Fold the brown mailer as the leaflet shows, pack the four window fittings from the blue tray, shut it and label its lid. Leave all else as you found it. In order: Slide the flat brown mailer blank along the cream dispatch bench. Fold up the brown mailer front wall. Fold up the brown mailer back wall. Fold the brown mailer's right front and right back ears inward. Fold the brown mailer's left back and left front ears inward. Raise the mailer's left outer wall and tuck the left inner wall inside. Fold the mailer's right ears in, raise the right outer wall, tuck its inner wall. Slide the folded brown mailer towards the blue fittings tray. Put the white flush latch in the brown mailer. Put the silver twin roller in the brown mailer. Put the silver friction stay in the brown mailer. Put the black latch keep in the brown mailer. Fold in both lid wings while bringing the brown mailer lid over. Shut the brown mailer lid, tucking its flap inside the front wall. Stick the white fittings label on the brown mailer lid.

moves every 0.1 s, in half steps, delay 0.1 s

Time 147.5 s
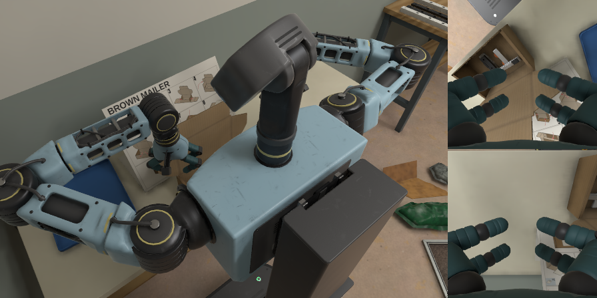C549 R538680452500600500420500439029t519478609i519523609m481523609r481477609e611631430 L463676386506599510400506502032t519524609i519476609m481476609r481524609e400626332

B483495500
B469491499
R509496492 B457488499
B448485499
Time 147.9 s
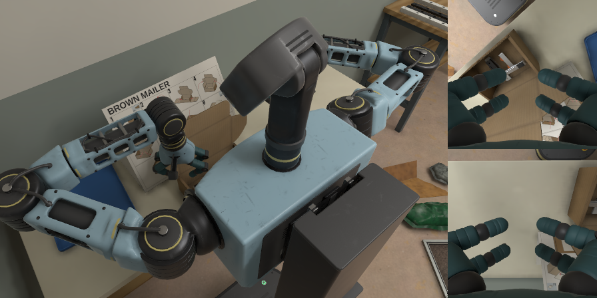C549 R547680445500600500420500439029t519478609i519523609m481523609r481477609e622630422 L472676379506599510400506502032t519524609i519476609m481476609r481524609e410625325

B442483499
B440483499
B442483499
B447485499
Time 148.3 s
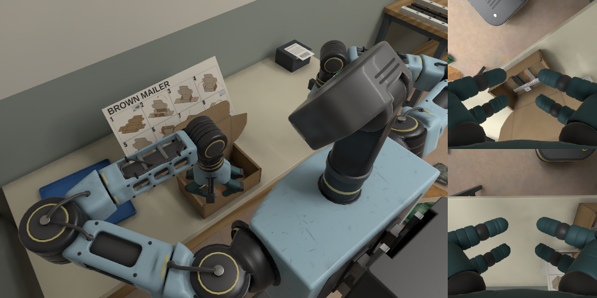C549 R569679429500600500420500440029t519478609i519523609m481523609r481477609e642631407 L493675363506599510400505502032t519524609i519476609m481476609r481524609e430626310

B455487499
B467491499
B481494499
hold
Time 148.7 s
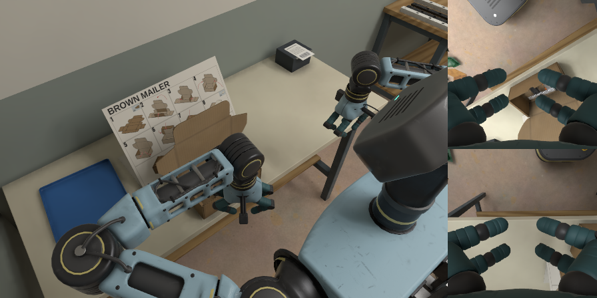C549 R582679419499600500420500440029t519478609i519523609m481523609r481477609e654631398 L506675354505599511400505502032t519524609i519476609m481476609r481524609e443626301

hold
hold
hold
hold
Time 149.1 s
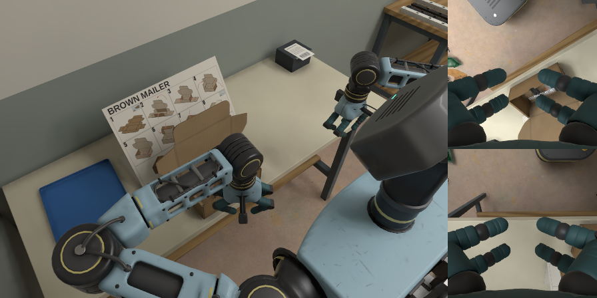C549 R581680421500600500420500440029t519478609i519523609m481523609r481477609e654631398 L505676355506599510400506502032t519524609i519476609m481476609r481524609e443626301

hold
hold
hold
R480498505501488501500 L478500515501508499500t500499500i500502500m500502500r500499500
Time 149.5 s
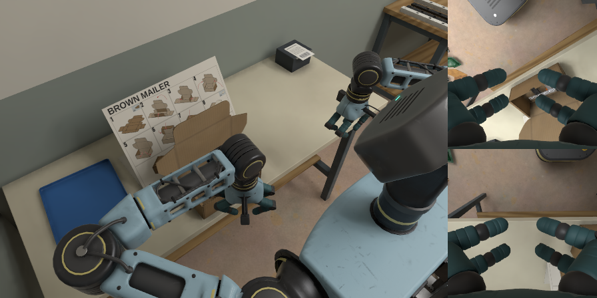C549 R581680420500600500420500440029t519478609i519523609m481523609r481477609e654631398 L506675354506599510400505502032t519524609i519476609m481476609r481524609e443626301

R460498510501476504500 L459500530504518499500t500498500i500504499m500503499r500496499
R441498516501464507500 L438502545506528500500t500500501i500501500m500501500r500499500
R427498522500456508500 L426504553507532499500t500500501m500501500
R423498523501454510500 L419504559507536499500
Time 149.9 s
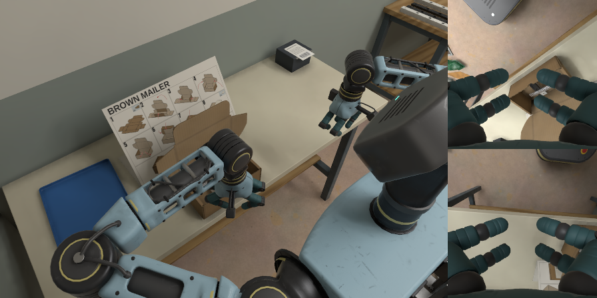C549 R573679423497600500431498427029t519478609i519523609m481523609r481477609e649633404 L497676361508599511401506515029t519523609i519478608m481477609r481522609e442628298

R423496523503454509500 L416504562508538500500
R424496521503454509500 L414502564508538500500
R424496521503454509500 L416502562508536500500e501502504
R424498521501452510500 L419502560508536500500
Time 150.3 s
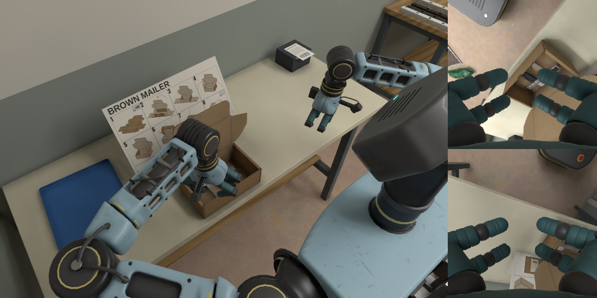C549 R561679427493600499453495412029t519478609i519523609m481523609r481477609e639636411 L484677372512598513407506536029t519523610i519477609m481478609r481523609e441630297

R423498523502452511500 L420502558508534500500
R423498523502452511500 L422502560508534500500
R423496523504454510500 L420502561508534500500
R426496523503454509500 L419502562508536500500
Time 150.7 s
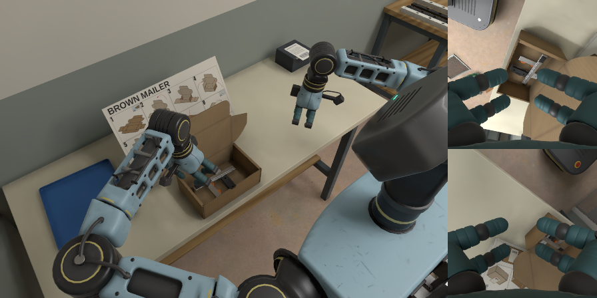C549 R548679431488599496479494402029t519478609i519523609m481523609r481477609e628639416 L471677382515598514416505554029t519523610i519477609m481478609r481523609e442631300

R426496523503454509500 L417502564510538499500
R424498524501454510500 L417502564510538499500
R423498523501454510500e427500516 L419502562508536500500
R423498523502454511500 L426502558508534500500
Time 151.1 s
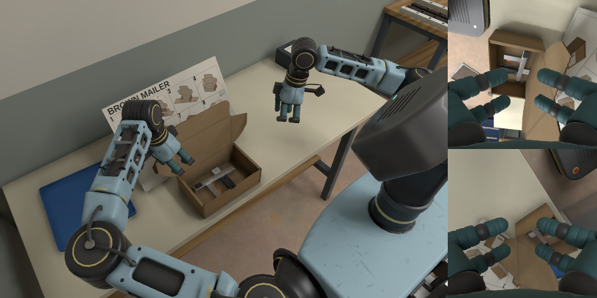C549 R535679435484599493506493400029t519478609i519523609m481523609r481477609e616640419 L457678393520597514430504571029t519523610i519477609m481478609r481523609e445632308

R423496523504454510500 L435502550507530502500
R424496524504454510500 L456500532507520502500
R426496523503454509500
R424496524502454511500
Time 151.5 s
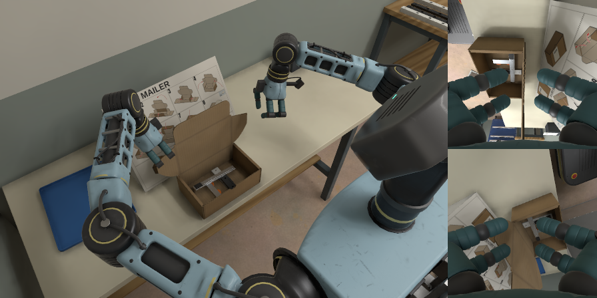C549 R522678439482598489532495406029t519478609i519523609m481523609r481477609e603640421 L448678399522596515440501580029t519523610i519477609m481478609r481523609e448632315

R423496523502454511500
R427498522504456510500
R436498519503462509500 L501500499
R457498513503474506500
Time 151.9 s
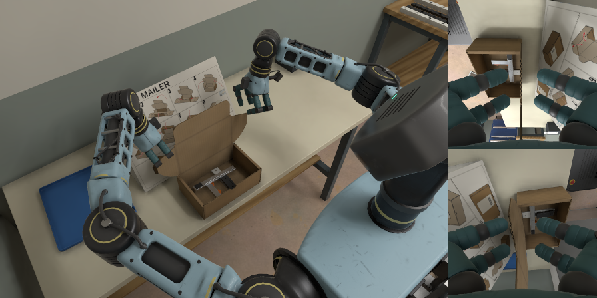C549 R510678443480597484555498417029t519478609i519523609m481523609r481477609e589638420 L448678400521597515440500580029t519523610i519477609m481478609r481523609e448632315

hold
hold
hold
hold
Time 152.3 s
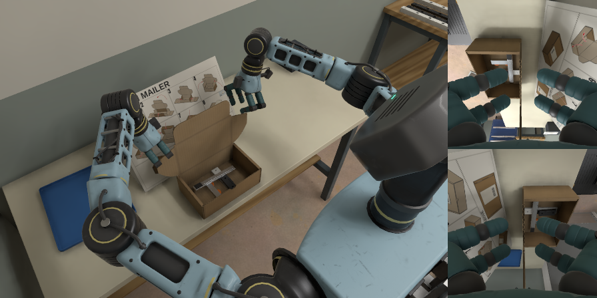C549 R507678444480597484560499420029t519478609i519523609m481523609r481477609e586638419 L448678400521597515440500580029t519523610i519477609m481478609r481523609e448632315

hold
R497514497t500505500i500495500m500495500r500505500 L506514500t500494499i500505500m500505500r500495500
R495530494 L510530502
R493542493t500505500i500495500m500495500 L513540505m500505500r500495500
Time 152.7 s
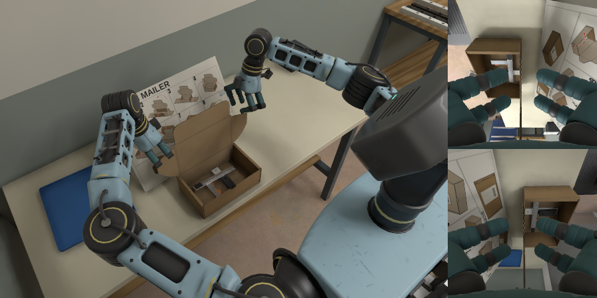C549 R506681444480597484560499420021t519482609i519519609m481519609r481481609e585639419 L449681400521597515440500580021t519518609i519481609m481481609r481519609e448633315

R495542491t500505500i500495500m500495500r500505500 L513542505t500495500i500505500m500505500r500495500e505512511
R495540491t500505500i500495500m500495500r500505500 L511540506t500495500i500505500m500505500r500495500
R495536491t500505500i500495500m500495500r500505500 L511536503t500495500m500505500r500495500
R496526493t500505500i500495500m500495500r500505500 L507524502t500495500i500505500m500505500r500495500
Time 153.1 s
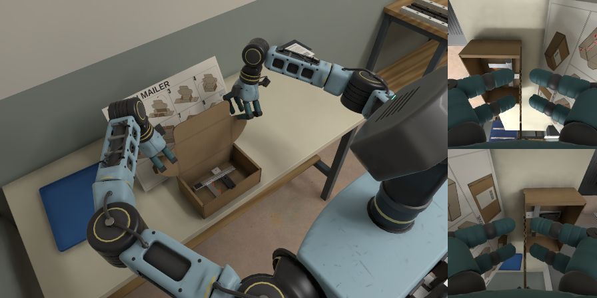C549 R505687443480597484560499420011t519487609i519514609m481515609r481486609e585642418 L450687401521597515440501580012t519513609i519485609m481486609r481515609e449635316

R497514494t500505500i500495500m500495500r500505500 L504514499t500495500i500504500m500505500r500495500
Rt500505500i500495500m500495500r500505500 Lt500495500i500504500m500505500r500495500
Rt500505500i500495500m500495500r500505500 Lt500495500i500504500m500505500r500495500
Rt500505500i500495500m500495500r500505500 Lt500495500i500504500m500505500r500495500
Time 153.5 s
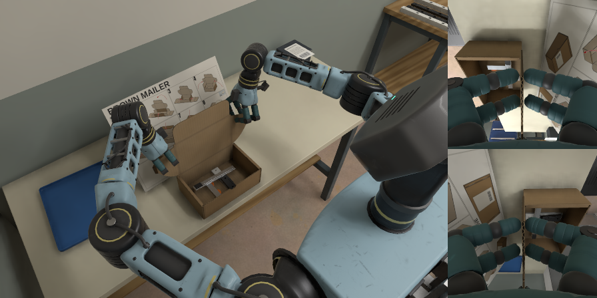C549 R505689442480597484560499420001t519492609i519509609m481510609r481491609e585643418 L450689401521597515440500580002t519508609i519490609m481491609r481509609e449636316

Rt500499500i500501500m500501500r500505500 Lt500501500i500504501m500499500r500495500
Rt500502498i500496497m500496497r500503498 Lt500498498i500503498m500504497r500496497
R503500497500502500500t500507493i500489490m500489491r500509491 L503500497500496500500t500494494i500510492m500511491r500490491
R504500493500514500500t500511490i500483484m500483485r500514486 L506500495500484500500t500489490i500515485m500517484r500485484
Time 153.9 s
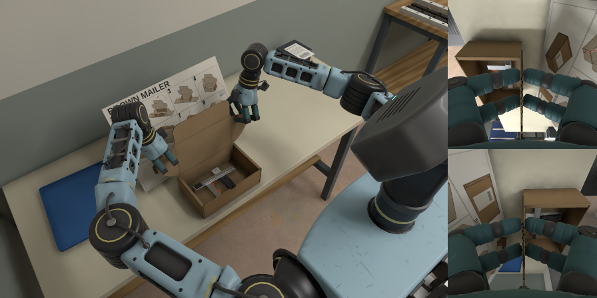C549 R505689442480597484560499420000t519493608i519508609m481508609r481494608e585643418 L450689401521597515440501580000t519507609i519492609m481492609r481507609e449636316

R507498490500528500500t500511490i500483484m500483484r500515485e521496505 L509498492500470500500t500489490i500516485m500517484r500484484
R509498486500540500500t500510492i500484486m500484486r500514487e527502505 L510498488500460500500t500490491i500515486m500516485r500485485
R509498483500546500500e527502505 L512496486500454500500t500490492i500514487m500516486r500485486
R509498483500548500500 L513498488500452500500
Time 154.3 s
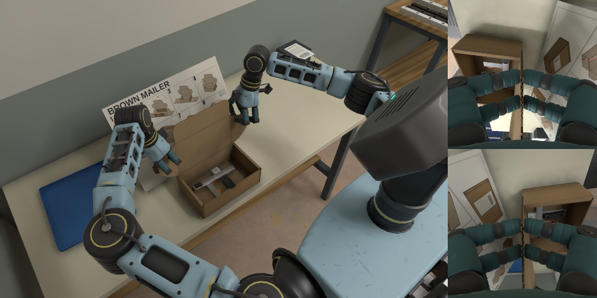C549 R506689441477597489541499409000t519494607i519507608m481507608r481494607e589643419 L452689400517597520423500564000t519506607i519493607m481493608r481506608e447636313

R506498483500548500500 L515498489500452500500
R506498483500546500500 L515498489500452500500
R503498483500546500500 L516498491500452500500
R503498483500548500500 L516498491500452500500
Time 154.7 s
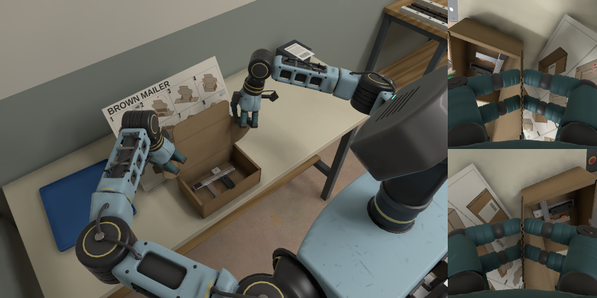C549 R506689439475597495519499402000t519494607i519507608m481507608r481494607e593644419 L453689399512597523410500544000t519506607i519493607m481493608r481506608e445636309

R503498483500548500500 L516498493500452500500
R502498482500548500500 L517498495499452499500
R501498483500548500500 L517498495499452499500e500490500
R499498482500548500500 L516498496500452500500
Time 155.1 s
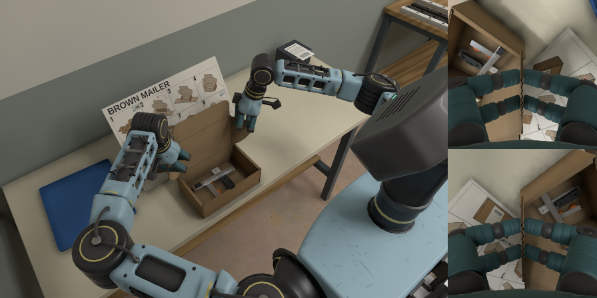C549 R506689437475597502491500400000t519494607i519507608m481507608r481494607e595645420 L456689398505597525402500518000t519506607i519493607m481493608r481506608e445636308

R498498483500548500500 L517498498500454500500
R498498483500548500500 L517498498500454500500
R496498484500546500500 L517498498500454500500
R495498483500546500500 L517498501500452500500
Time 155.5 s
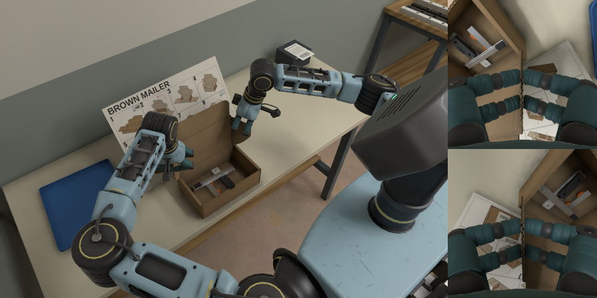C549 R506689434477597508465500406000t519494607i519507608m481507608r481494607e595645419 L458689398498597525400500492000t519506607i519493607m481493608r481506608e445634308

R493498484501546501500e483496499 L517498501500452500500
R493498484501548501500 L517498503500452500500
R492498486501548501500 L517498503500452500500
R492498486500548500500 L515498505500452500500
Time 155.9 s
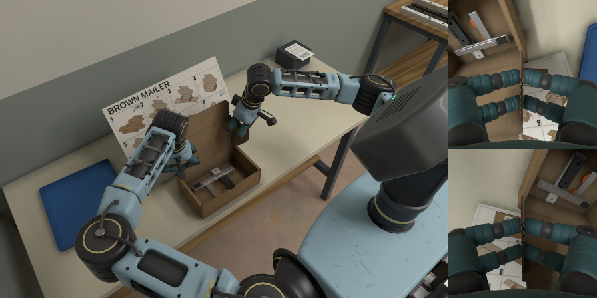C549 R505689432479597515441500419000t519494607i519507608m481507608r481494608e592645419 L460689398491597524406500465000t519506607i519493607m481493608r481506608e446634311

R491498487500548500500 L515498505500452500500e512490524
R491498487500546500500 L515498505500454500500
R491498487503544500500 L515498505501456501500
R498502483508532506500 L516502496508468506500
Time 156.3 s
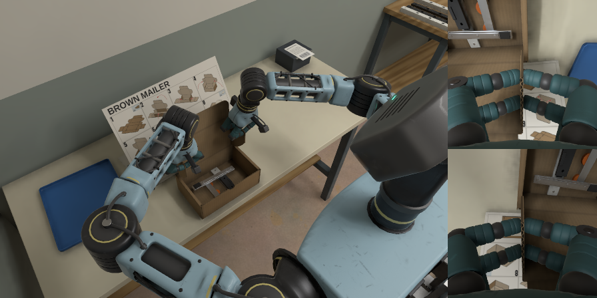C549 R503689431484597520422500437000t519494607i519507608m481507608r481494608e588645418 L462689399485597521419500441000t519506607i519493607m481493608r481506608e448633315

R506506480518518513500 L516506488517482512500
R514510476523506519500 L518510481525494518500
R519514474529502522500 L518514475529498522500
R519518474532500525500 L519516474532500525500
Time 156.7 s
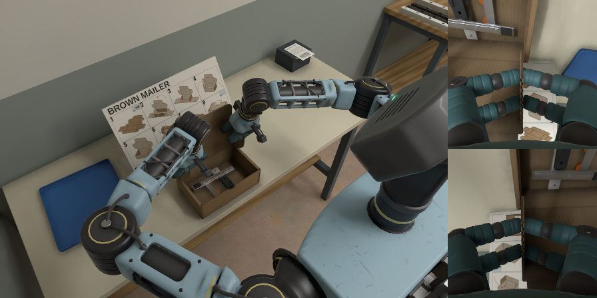C549 R505690428478592532417500444000t519494607i519507608m481507608r481494608e592647419 L465690398475592530424501435000t519505607i519493607m481493608r481506608e446634311

R519522474535500525500 L521520472533500527500
R519524474536500527500 L521524475536500527500t500491493m500516485
R519528474536500527500 L521526475536500527500
R519530477536500527500 L519528477536500527500
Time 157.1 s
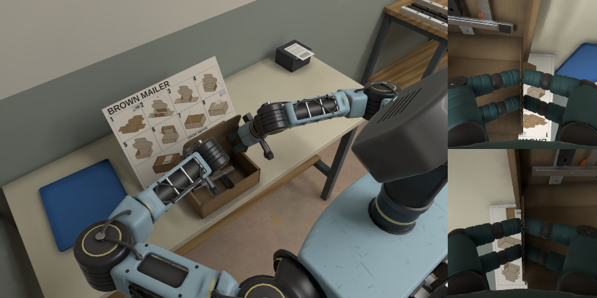C549 R507693424465580549417499444000t519494607i519507607m481507608r481494608e600651419 L467694394462580547424502435000t519506607i519493607m481493608r481506608e444637307

R518534478537498528500e530528491 L518530478536500527500
R515534481537500528500i500485488m500485485r500514486 L518532481536500527500
R515536484536500527500 L515532484536500527500
R512536486533500527500 L513532485536500527500
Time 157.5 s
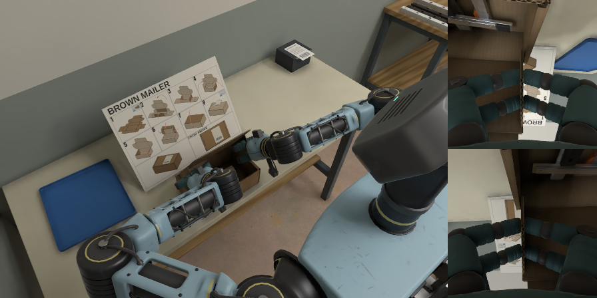C549 R510698421454562564418497443000t519494607i519507608m481507608r481494607e604656417 L470699391451562561423503436000t519506607i519493607m481493608r481506608e445643305

R510534488532500525500 L512530486533500527500e512538510
R509534489530500524500 L512528489530500524500
R509530492528500521500 L510526490528502521500
R506522495521500513500
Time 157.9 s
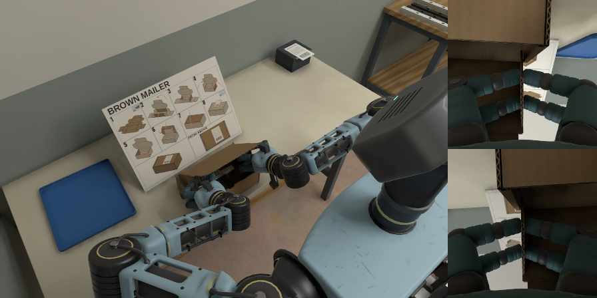C549 R511703419447544573418496443000t519494607i519507608m481507608r481494607e606661414 L471703389444543571423504437000t519506607i519493607m481494608r481506608e447649307

L504508496510500507500
R501506499506500503500
hold
hold
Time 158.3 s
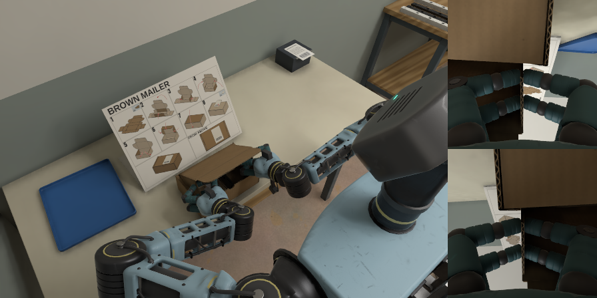C549 R511704419445538574418495442000t519494607i519507608m481507608r481494607e606663413 L471704389443538573423505437000t519506607i519493607m481494608r481506608e447651307

hold
Rt500505497i500492494m500492493r500508494
R501502499t500500499i500500499m500499500r500499500
Rt500498500i500502500m500502500r500498500
Rt500496500i500504500m500504500r500496500
Rt500489500i500510500m500511500r500490500
R504498496t500480503i500521503m500522503r500478503
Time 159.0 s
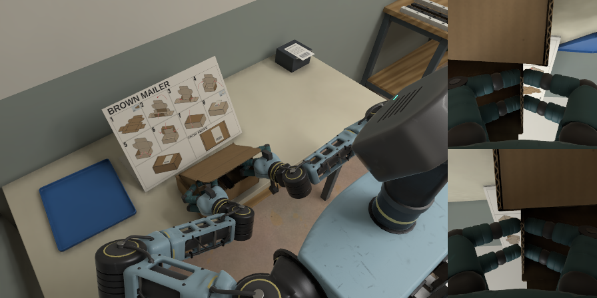C549 R511704419445538574419495442003t519491608i519510608m481510608r481491608e606663413 L471704389443538573423505437000t519506607i519493607m481494608r481506608e447651307

R518488481t500466510i500526511m500526511r500472511
R531478460t500476510i500520510m500520510r500479510
R544468445t500489507
R549466441499500499500t500497502r500496503
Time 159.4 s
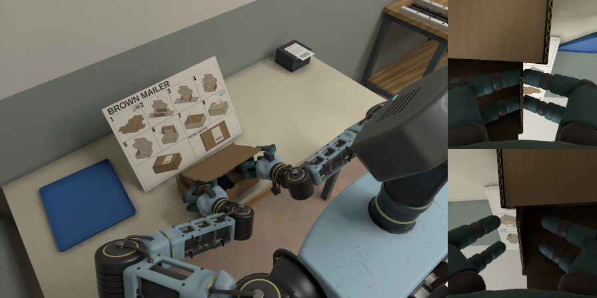C549 R514702415445538574419496442053t519464618i519533617m481534617r481466617e608664413 L471704389443538573423504437000t519506607i519493607m481493608r481506608e447651307

R552474468492496494500e539480507
R555486503481492488500t500501500e566454512
R562494535472488482500
R568496549465484480500
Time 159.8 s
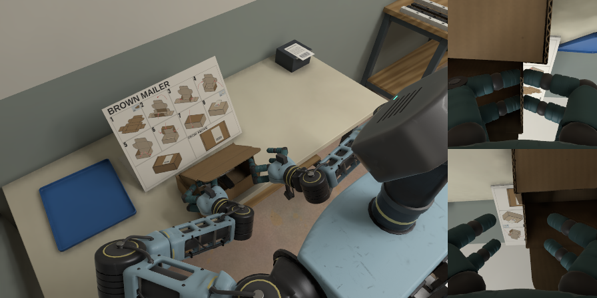C549 R522699411445545570420495440057t519463619i519536619m481536619r481463619e617658414 L471704389443538573423504437000t519506607i519493607m481493608r481506608e447651307

R570496552463482478500
R563496553461480479500
R539494554462476480500
R508490555465472483500
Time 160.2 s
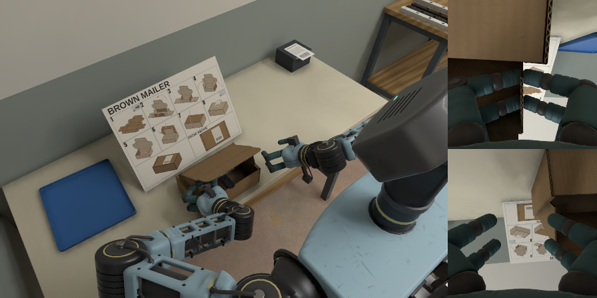C549 R533699419445565553426492433056t519464619i519536619m481536619r481464619e636645411 L471704389443538573423504437000t519506607i519493607m481493608r481506608e447651307

R478488556468468486500
R460486557468466489500
R451486556469464490500
R447484555469462490500 Lt500491494i500514488r500485485
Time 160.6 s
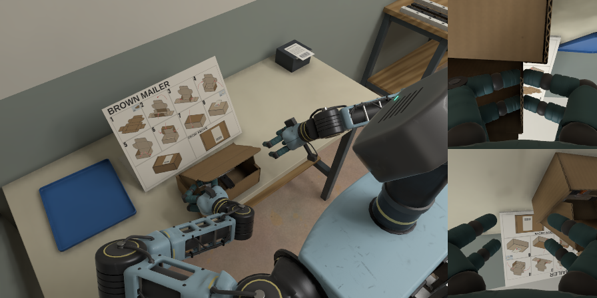C549 R530698428444577530438485423056t519464619i519536619m481536619r481464619e635640413 L471704389443538573423504437000t519506607i519493607m481493608r481506608e447651307

R446486553471462492500
R445486549470462495500e427494530
R438490542470462500500e417504528
R432494533470464509500e413514524
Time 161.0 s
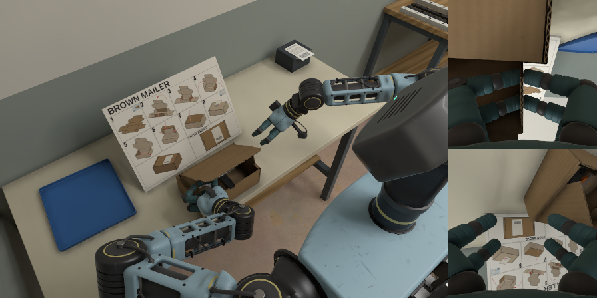C549 R521696437444583504454473415056t519464619i519536619m481536619r481464619e624639418 L471704389443539572423504437000t519506607i519493607m481493608r481506608e447651307

R424500519471466519500
R422508507474472527500
R421514494476476533500
R423518487478480537500
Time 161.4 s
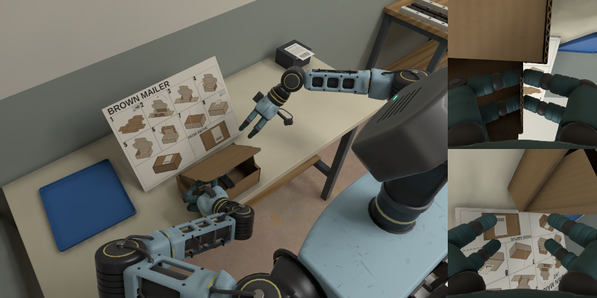C549 R509697440438576479474455414056t519464619i519536619m481536619r481464619e611644420 L471704389443539572423504437000t519506607i519493607m481493608r481506608e447651307

R423520482477482540500
R426522479479484539500
R434528474481488532500
R447532467484492521500
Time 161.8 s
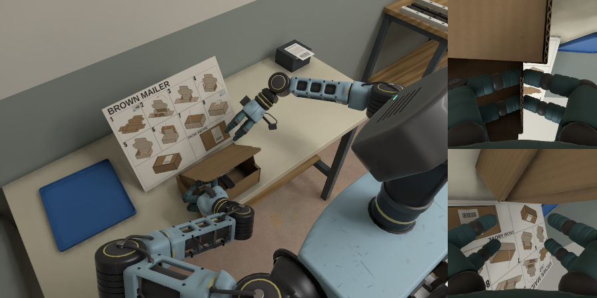C549 R494700437426556462496440420056t519464619i519536619m481536619r481464619e599655417 L471704389443539572423504437000t519506607i519493607m481493608r481506608e447651307

R464534465487496509500
R477530467490500501500
R488520476
hold
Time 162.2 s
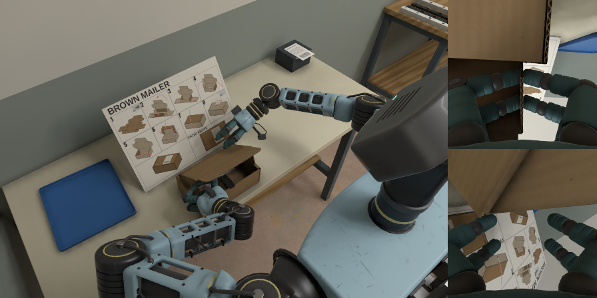C549 R489704432425550457500435424056t519464619i519536619m481536619r481464619e593659415 L471704389443539573423504437000t519506607i519493607m481493608r481506608e447651307

R500504494499500499500
hold
hold
hold
